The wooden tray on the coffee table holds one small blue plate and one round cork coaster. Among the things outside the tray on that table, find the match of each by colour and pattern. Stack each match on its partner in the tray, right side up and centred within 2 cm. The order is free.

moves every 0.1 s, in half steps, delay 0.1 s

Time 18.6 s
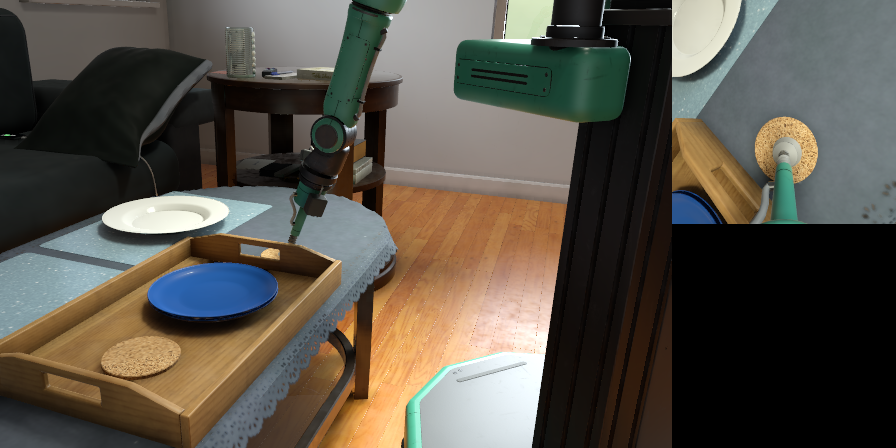C519 R480610517467593514589525538040e532473494

hold
hold
hold
hold
hold
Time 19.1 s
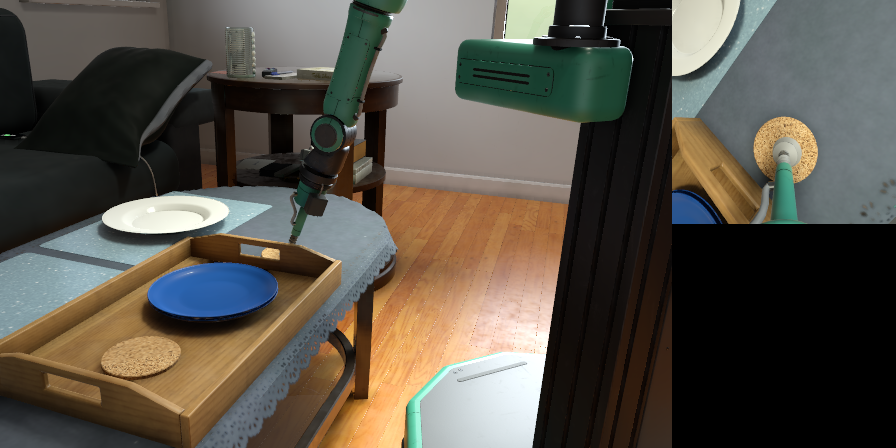C519 R481610517468594514589525538000e531473494

hold
R501490502
R501474502
R499458503
R499448503501500504500
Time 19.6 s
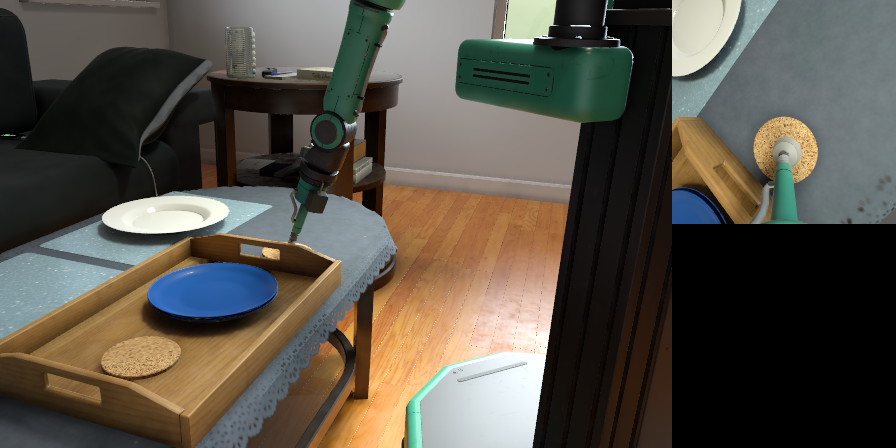C519 R481608517468594514589525538000e532471494

R499438503
R501432502501500504500
R498438501
R500454500
R499474503
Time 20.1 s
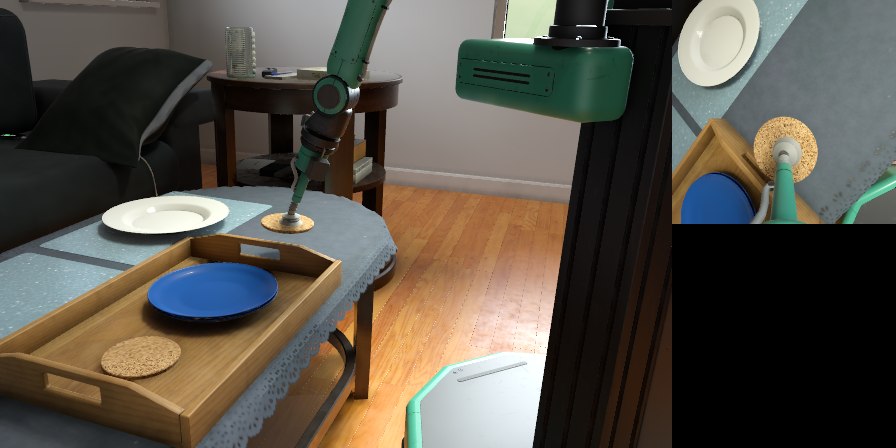C519 R481591517467593514589525538000e536455493

hold
R499500503501500504500
hold
hold
R499500503501500504500
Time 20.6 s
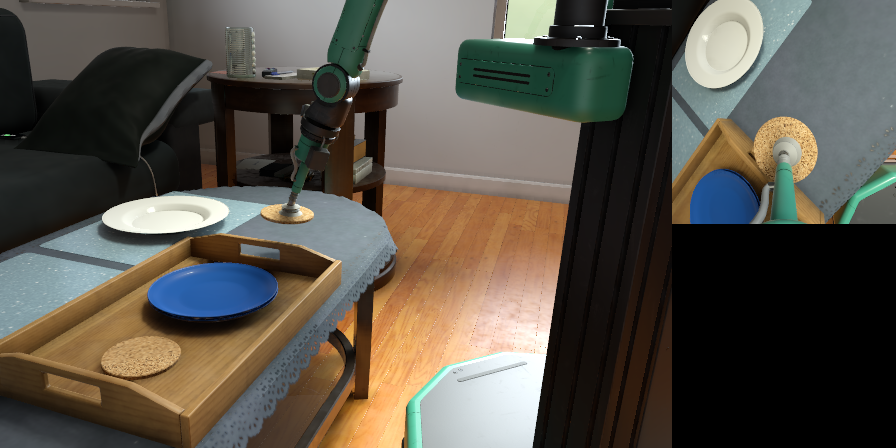C519 R481589517467593514589526538000e536454492

hold
R501494496501498504500
R503480484501496504500
R498468465501490504500
R487466443501486504500
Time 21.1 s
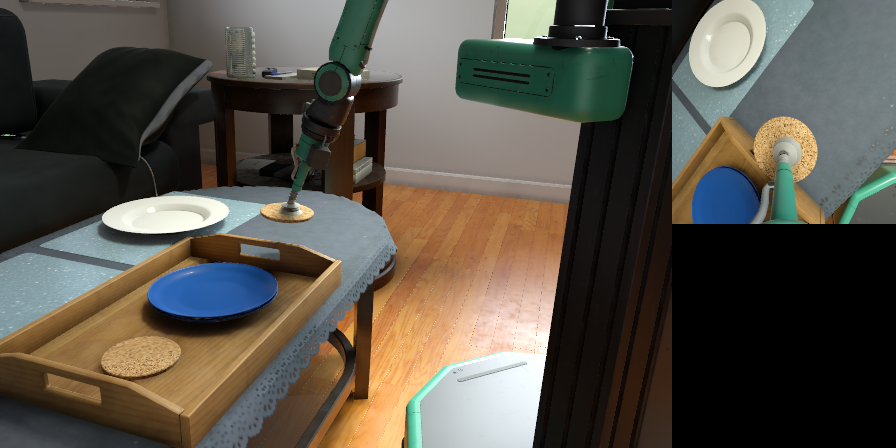C519 R481586514466593514588526540000e537450490

R474474422501482502500
R463482409501478502500
R454488402501474502500
R450492397501474504500
R450496397499476504500
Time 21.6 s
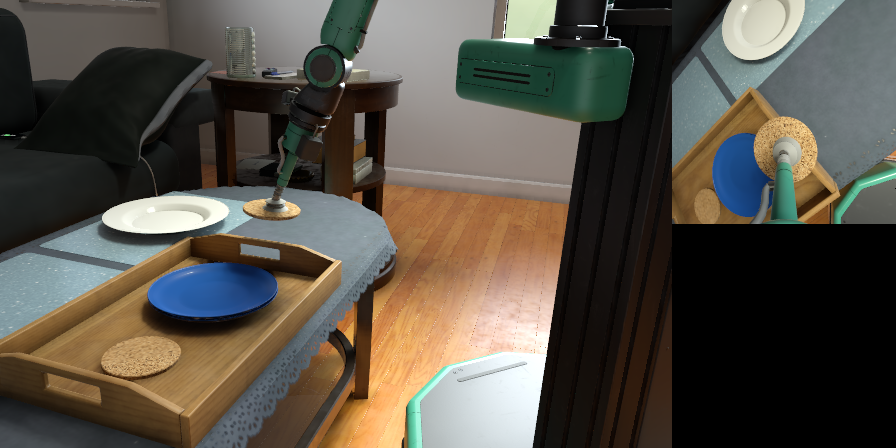C519 R473580493464593508578526556000e535448478

R448498397499476504500
R450500397499478503500
R452502396499478503500
R452502396499478504500
R452504396499478504500
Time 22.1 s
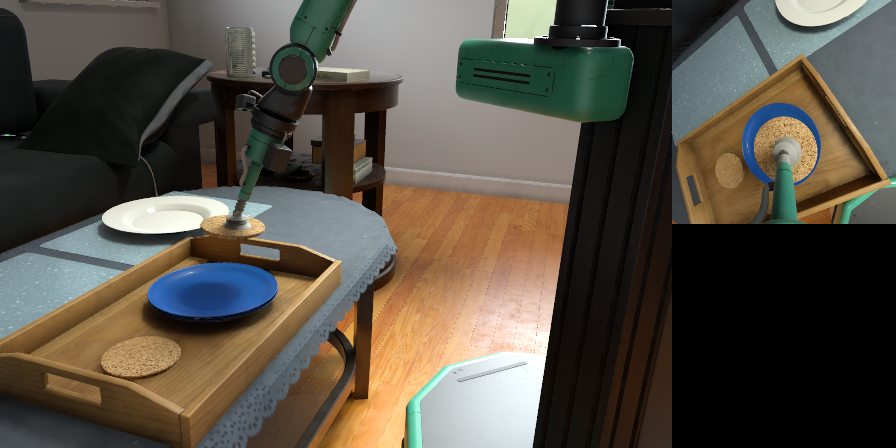C519 R460580467463593500565526571000e530452465

R454506397499480504500
R454508397499480504500
R456512397499480503500
R457518398499482503500
R460520406498484505500
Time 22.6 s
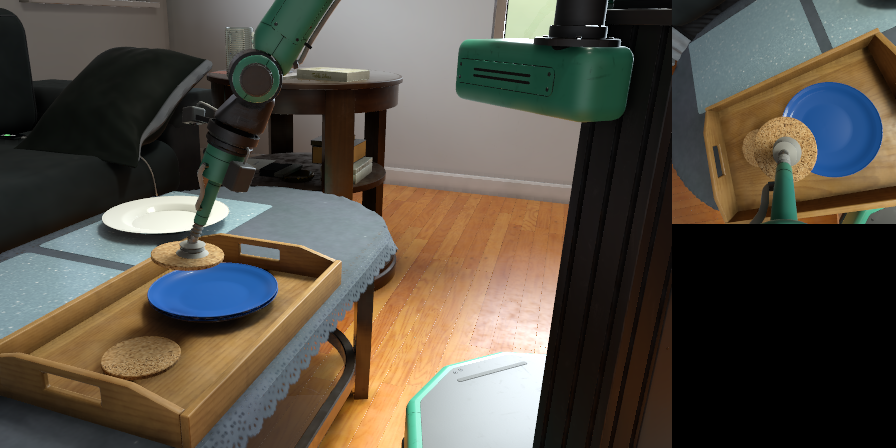C519 R448582440463593494552525582000e526462452

R465522417498486505500
R470522432497488503500
R476522449497492503500
R485518467498494505500
hold
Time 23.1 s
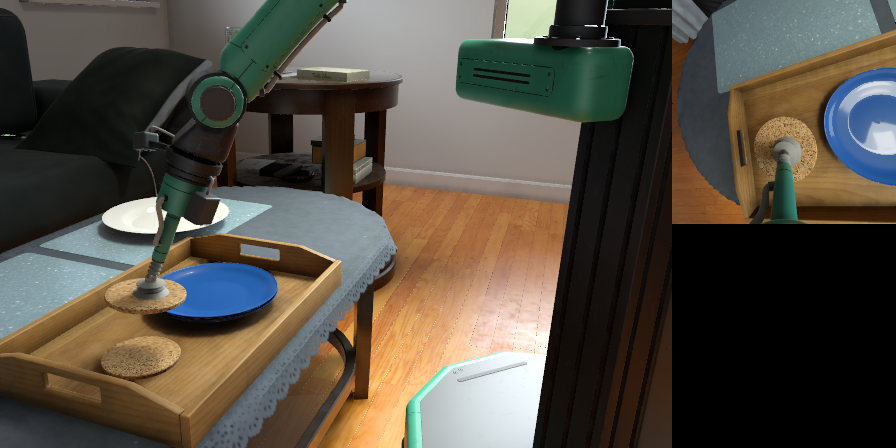C519 R441587422464593490543526586000e524474445

hold
hold
hold
hold
hold
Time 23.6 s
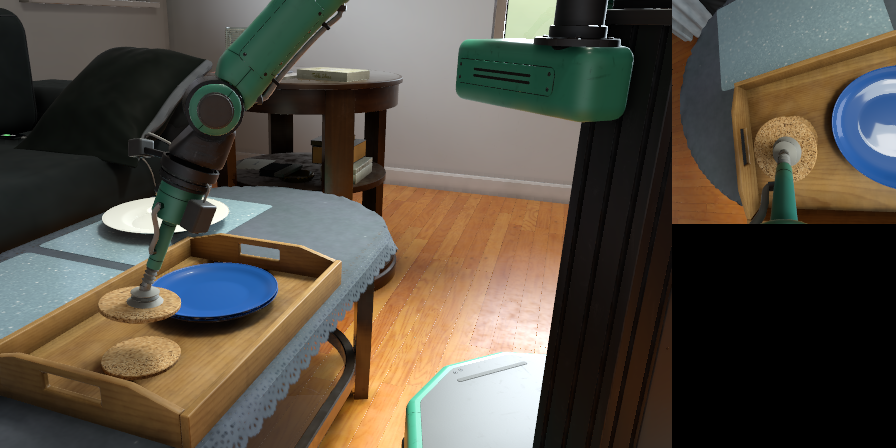C519 R441588421463592489542527587000e524474445

R494504500
hold
hold
R496500501
hold
